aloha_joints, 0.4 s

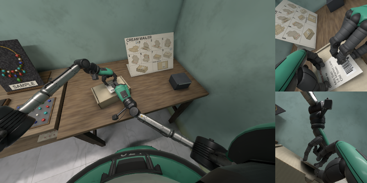R joints 14 14 -52 92 -92 -25 109, 501 88 103, 76 38 -53, 47 23 85, 19, tips 15 30 124, 24 63 125, 6 64 124, -10 42 58, -22 41 52. L joints 53 34 -53 76 76 -59 -34, 570 124 89, 1 -1 -100, -51 86 -1, 37, tips 15 -20 124, 23 -72 125, 6 -72 125, -10 -40 66, -21 -39 60. Torso joints 302. Base. Head -7 49. Camera 105 -9 570, 60 -8 -79, -12 -99 1
[0.922, 0.601, -0.917, 1.333, 1.319, -1.037, -0.597, 0.39, 0.015, -0.020, 0.124, 0.023, -0.072, 0.125, 0.006, -0.072, 0.125, -0.010, -0.040, 0.066, -0.021, -0.039, 0.060, 0.246, 0.252, -0.910, 1.604, -1.607, -0.442, 1.896, 0.19, 0.015, 0.030, 0.124, 0.024, 0.063, 0.125, 0.006, 0.064, 0.124, -0.010, 0.042, 0.058, -0.022, 0.041, 0.052, 0.302, 0.000, 0.000, 0.000, -0.117, 0.850]

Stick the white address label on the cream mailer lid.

[0.914, 0.597, -0.920, 1.320, 1.320, -1.031, -0.605, 0.38, 0.016, -0.022, 0.124, 0.024, -0.073, 0.125, 0.006, -0.075, 0.127, -0.010, -0.040, 0.065, -0.021, -0.039, 0.059, 0.214, 0.267, -0.895, 1.658, -1.570, -0.433, 1.841, 0.29, 0.016, 0.022, 0.123, 0.024, 0.065, 0.126, 0.006, 0.066, 0.125, -0.010, 0.039, 0.064, -0.021, 0.039, 0.060, 0.302, 0.000, 0.000, 0.000, -0.118, 0.849]
